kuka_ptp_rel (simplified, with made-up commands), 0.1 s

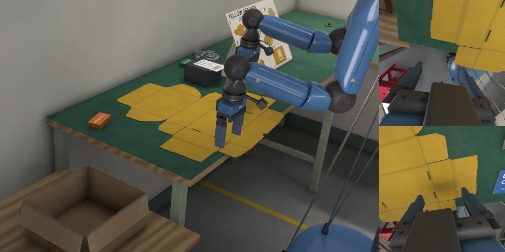R joints -27 24 81 0 -105 27, 524 11 114, 0 0 -100, 0 -100 0, 94. L joints 35 0 110 0 -110 -35, 366 419 93, 0 0 -100, 0 -100 0, 94. Torso joints 741. Base. Camera -268 1737 870, 45 -77 -46, -84 -54 8

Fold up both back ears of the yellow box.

R: PTP_REL {A1 0.08, A2 -0.09, A3 0.17, A4 0.04, A5 -0.04, A6 -0.07}
L: PTP_REL {A1 -0.10, A2 -0.09, A3 0.18, A4 -0.04, A5 -0.05, A6 0.09}
SET_base({forward 5.3, left 24.3, turn_left 0.26})
